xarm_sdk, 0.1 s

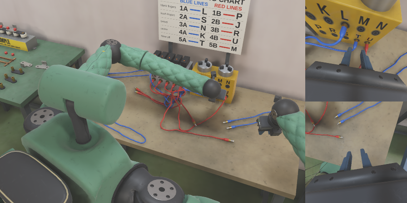R 678 -328 178, 32 28 -91, 64 -76 0, 27. L 868 -7 87, 68 18 -71, 26 -97 0, 27. Base. Camera -256 -527 1076, 58 49 -65, 62 -78 -3
right.set_servo_cartesian([678.3, -327.7, 178.4, -179.9, -25.1, 40.1])
right.set_gripper_position(210)
left.set_servo_cartesian([868.2, -7.0, 87.0, 179.9, -44.8, 14.9])
left.set_gripper_position(211)
base.move(0.0, 0.0, 0.0)

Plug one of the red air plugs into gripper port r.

right.set_servo_cartesian([677.8, -328.5, 178.9, -179.9, -25.2, 40.1])
left.set_servo_cartesian([838.2, -13.3, 117.1, 180.1, -43.9, 10.0])
